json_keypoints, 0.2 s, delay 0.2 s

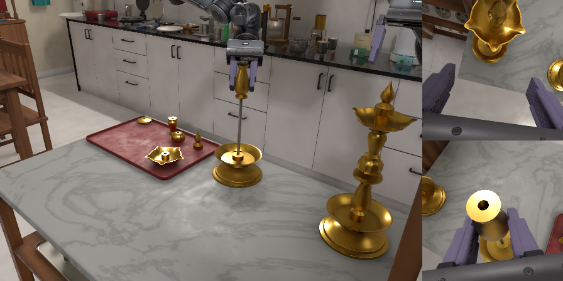R 484 37 265, 62 39 -68, 54 -84 0, 39. L 414 370 368, 41 4 -91, 8 -100 -1, 94. Base. Camera 1177 525 524, -68 -58 -44, -65 76 1
{"right": {"points": [409.6, -10.5, 345.9, 468.3, 61.9, 264.7, 500.2, 11.9, 264.9]}, "left": {"points": [364.6, 365.0, 476.8, 418.8, 312.9, 367.3, 409.4, 426.6, 367.9]}, "base": [0.0, 0.0, 0.000]}

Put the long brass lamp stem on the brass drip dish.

{"right": {"points": [409.1, -11.4, 253.4, 478.7, 44.8, 172.8, 489.5, 27.8, 172.9]}, "left": {"points": [365.1, 365.3, 477.2, 419.3, 313.2, 367.7, 410.0, 426.9, 368.3]}, "base": [-0.1, 0.1, 0.000]}
